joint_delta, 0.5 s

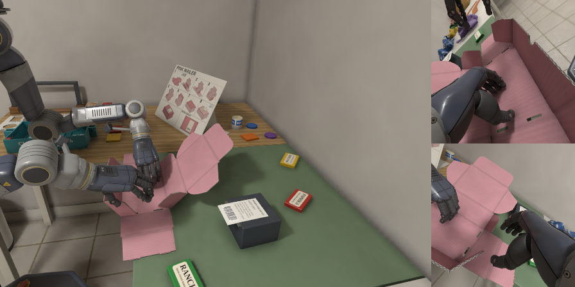R joints -9 -4 0 112 15 -56 -5, 461 -78 113, 21 25 -95, 93 24 27, 60, tips 15 9 124, 22 84 126, 4 84 125, -13 85 122, -27 84 111. L joints 23 19 -23 79 43 -86 -77, 464 136 17, 4 1 -100, -23 97 0, 52, tips 15 -14 125, 21 -81 125, 4 -81 125, -12 -81 122, -28 -83 109. Torso joints 621. Base. Camera 579 -648 554, 14 88 -45, 99 -14 4

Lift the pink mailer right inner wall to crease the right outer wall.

R325278676400744999231499t501499500i500500500m500501500r500500500l499504499 L501497501488502507491498t499498500i501500500r500500500l500500500
